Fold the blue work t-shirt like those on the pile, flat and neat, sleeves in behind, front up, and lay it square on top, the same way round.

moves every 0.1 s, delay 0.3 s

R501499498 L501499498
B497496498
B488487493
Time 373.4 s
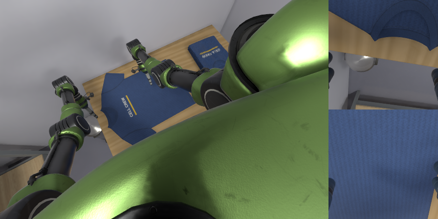C572 R469712380500600500443500582126t500425646i512574647m488574647e506626328 L379712317500600500557500418126t500575645i512426647m488426647e415626265 E465572

B478475487
B469465482
B465460480
B465460480
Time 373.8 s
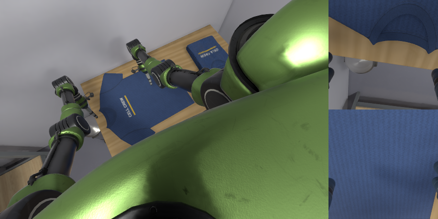C572 R471713380501600500443501582126t500425646i512574647m488574647e507626328 L380713317501600500557499418126t500575645i512426647m488426647e417626264 E465572

B471467483
B481478488
R492499499
hold
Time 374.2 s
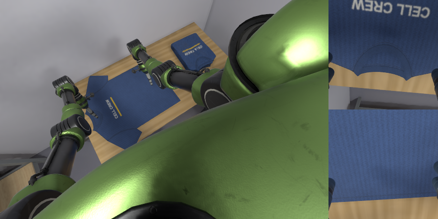C572 R468712380499600500443500582126t500425646i512574647m488574647e501627328 L378712317499600500557500418126t500575645i512426647m488426647e411627264 E465572

hold
hold
L507496499
hold
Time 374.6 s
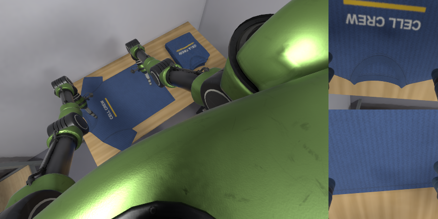C572 R468712380500600500443500582126t500425646i512574647m488574647e504625329 L377713317500600500558500418126t500575645i512426647m488426647e414625265 E465572

hold
hold
hold
hold
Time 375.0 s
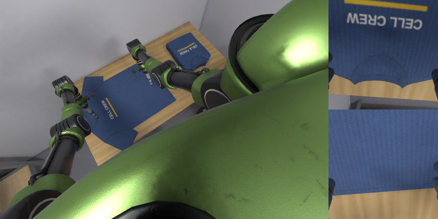C572 R469712380500600500443500582126t500425646i512574647m488574647e506627328 L379712317500600500557500418126t500575645i512426647m488426647e415627264 E465572

hold
hold
hold
E491511
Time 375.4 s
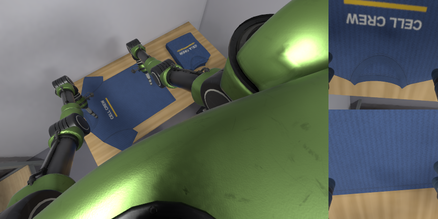C572 R469712381500600500443500582126t500425646i512574647m488574647e506626328 L379713317500600500557500418126t500575645i512426647m488426647e415626265 E465572

E468486
E440451
E416416
E409399
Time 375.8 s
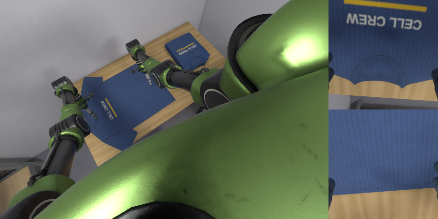C572 R467712380500600500441500581126t500425646i512574647m488574647e504626328 L377712315500600500559500419126t500575645i512426647m488426647e415626263 E464572

E421411
E448441
hold
hold
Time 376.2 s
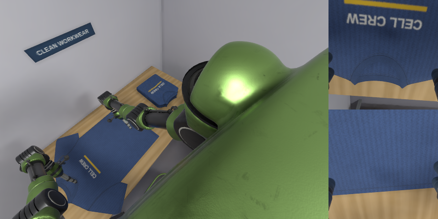C554 R421719354500600500418500557126t500425646i512574647m488574647e474632318 L358719264500600500582500443126t500575645i512426647m488426647e410632227 E446554

hold
hold
hold
hold
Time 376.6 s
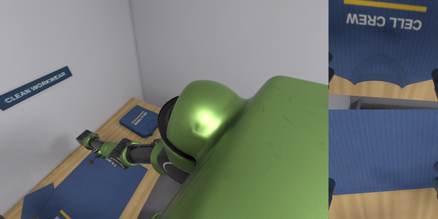C546 R405722340500600500411500546126t500425646i512574647m488574647e462636311 L354722242500600500589500454126t500575645i512426647m488426647e411636213 E438545

E502501
E516504
E543512
E578521
E610530
E634537
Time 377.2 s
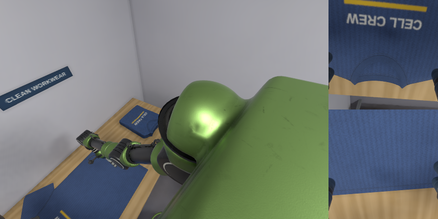C546 R407722342500600500412500547126t500425646i512574647m488574647e463636312 L355722244500600500588500453126t500575645i512426647m488426647e411636214 E439545

E645540
E643539
E627535
E600527
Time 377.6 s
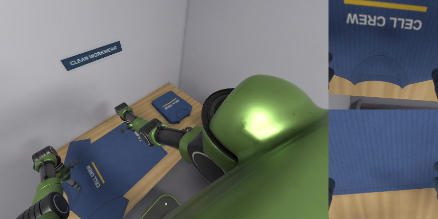C552 R458719372500600500437500577126t500425646i512574647m488574647e499633322 L373720302500600500563500423126t500575645i512426647m488426647e413633252 E461551

E564518
hold
hold
hold
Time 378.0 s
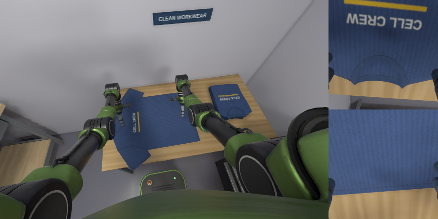C561 R542716377500600500488500599126t500425646i512574647m488574647e550630313 L433716363500600500513500401126t500575645i512426647m488426647e441630299 E493560

hold
hold
hold
R500501498503500500500t500501500i500499500m500499500 L499501498503500500500t500498500i500502500m500502500
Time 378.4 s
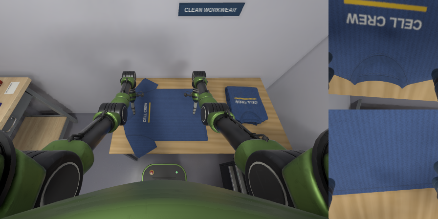C563 R558715372500600500499500600126t500425646i512574647m488574647e559629308 L448716371500600500501500400126t500575645i512426647m488426647e449629307 E500562

R501503497506499500500t500505502i500496501m500496501 L499502497506500500500t500495502i500504502m500504502
R502504495509499500500t500503500i500497500m500497500 L498504495508500500500t500497500i500503500m500503500
R503504493510500500500t500509503i500493502m500493502 L497504493509500500500t500492503i500507502m500507502
R504505492510500500500t500501499i500499499m500499499 L496505492509500500500t500499499i500501499m500501499
R505506492509500500500t500503501i500497501m500497501 L495506491509500500500t500496501i500502501m500502501
